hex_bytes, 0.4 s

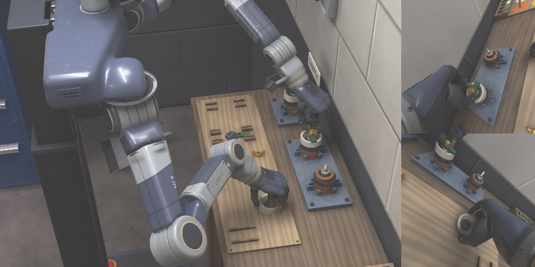R 126 1281 1233, -1 100 5, 99 0 14, 36, tips 15 12 125, 15 82 125, 6 45 65, -10 42 57, -21 41 52. L 255 1197 1428, 1 100 1, -84 0 54, 12, tips 17 -28 125, 15 -65 125, 6 -44 74, -9 -40 66, -22 -39 59. Base. Camera 1299, -3 64 76, 100 5 0

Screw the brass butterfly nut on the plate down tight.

800800800800800800C9381688B7EA8107777E98007FF7F38008008007F88127F080D8068117EB7FE483FFF7E78247FD8017DA809800800800800800800800800800800800800
